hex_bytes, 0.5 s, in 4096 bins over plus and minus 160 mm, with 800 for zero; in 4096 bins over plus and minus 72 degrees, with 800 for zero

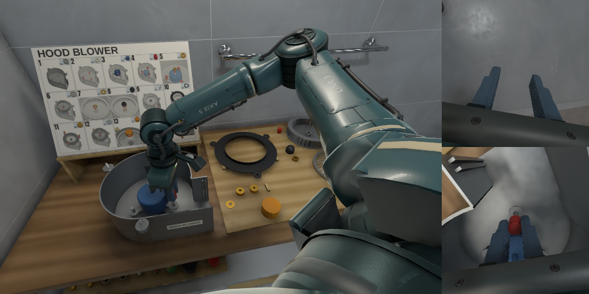R -128 431 326, -1 100 -1, -8 -1 -100, 17. L -179 918 -458, 34 90 -27, 2 -29 -96, 41. Base. Head -40 40. Camera 1314, 0 64 77, 100 0 0

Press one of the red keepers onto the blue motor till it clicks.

7D180386D800800800ECD800800800800800800A09800800800800800
